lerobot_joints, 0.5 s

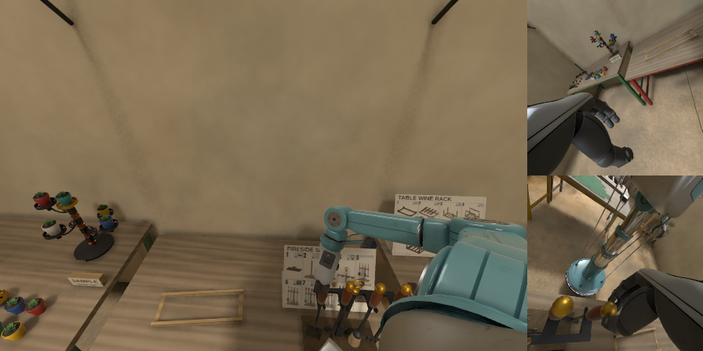R joints -13 66 -11 94 90 -74 -106, 245 -445 1074, 5 -18 -98, -26 95 -19, 20, tips 14 28 124, 21 64 125, 4 61 125. L joints -63 33 12 104 48 -8 -13, 95 419 983, 0 0 -100, -100 0 0, 49, tips 15 -15 124, 21 -79 126, 4 -79 125. Torso joints 626. Base. Head -41 33. Camera 80 -58 1705, 64 -55 -54, -65 -76 0
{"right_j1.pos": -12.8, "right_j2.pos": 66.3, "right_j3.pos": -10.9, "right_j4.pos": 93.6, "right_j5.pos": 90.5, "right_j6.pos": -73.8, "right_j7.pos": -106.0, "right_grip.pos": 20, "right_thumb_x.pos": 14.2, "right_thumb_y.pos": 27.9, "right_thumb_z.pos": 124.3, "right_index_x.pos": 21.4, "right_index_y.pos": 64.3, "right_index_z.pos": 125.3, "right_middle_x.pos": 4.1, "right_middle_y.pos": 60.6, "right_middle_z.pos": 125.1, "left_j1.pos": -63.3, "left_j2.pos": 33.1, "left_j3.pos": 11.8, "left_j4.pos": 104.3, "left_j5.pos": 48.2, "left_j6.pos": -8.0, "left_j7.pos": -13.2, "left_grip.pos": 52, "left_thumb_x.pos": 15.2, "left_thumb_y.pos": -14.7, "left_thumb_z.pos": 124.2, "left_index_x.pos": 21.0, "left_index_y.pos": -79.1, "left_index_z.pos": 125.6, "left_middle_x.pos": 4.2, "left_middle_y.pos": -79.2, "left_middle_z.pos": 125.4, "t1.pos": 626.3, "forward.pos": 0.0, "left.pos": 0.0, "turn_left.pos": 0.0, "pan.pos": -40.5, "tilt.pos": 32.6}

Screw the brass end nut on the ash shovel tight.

{"right_j1.pos": -39.9, "right_j2.pos": 61.8, "right_j3.pos": 12.0, "right_j4.pos": 105.3, "right_j5.pos": 77.0, "right_j6.pos": -47.0, "right_j7.pos": -41.6, "right_grip.pos": 4, "right_thumb_x.pos": 17.1, "right_thumb_y.pos": 41.1, "right_thumb_z.pos": 121.2, "right_index_x.pos": 20.4, "right_index_y.pos": 57.3, "right_index_z.pos": 123.3, "right_middle_x.pos": 4.3, "right_middle_y.pos": 58.4, "right_middle_z.pos": 124.3, "left_j1.pos": -63.3, "left_j2.pos": 33.1, "left_j3.pos": 11.9, "left_j4.pos": 104.4, "left_j5.pos": 48.2, "left_j6.pos": -8.1, "left_j7.pos": -13.2, "left_grip.pos": 51, "left_thumb_x.pos": 15.3, "left_thumb_y.pos": -14.2, "left_thumb_z.pos": 124.2, "left_index_x.pos": 21.0, "left_index_y.pos": -79.2, "left_index_z.pos": 125.5, "left_middle_x.pos": 4.2, "left_middle_y.pos": -79.3, "left_middle_z.pos": 125.3, "t1.pos": 625.8, "forward.pos": -0.2, "left.pos": 0.1, "turn_left.pos": 0.0, "pan.pos": -40.5, "tilt.pos": 32.6}
